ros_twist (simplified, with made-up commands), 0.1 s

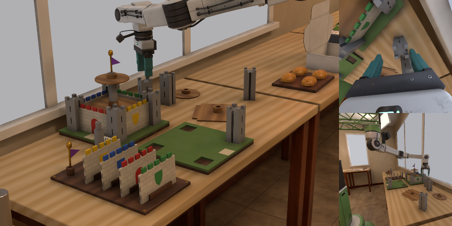R 929 7 163, -1 0 -100, 85 -53 -1, 74. Base. Camera -371 1609 771, 56 -75 -35, -81 -59 -2

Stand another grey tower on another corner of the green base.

twist: {linear: {x: 0.018, y: -0.017, z: 0.005}, angular: {x: 0.00, y: 0.00, z: 0.00}}
gripper: {position: 0.074}
cmd_vel: {linear: {x: 0.000, y: 0.000}, angular: {z: 0.00}}
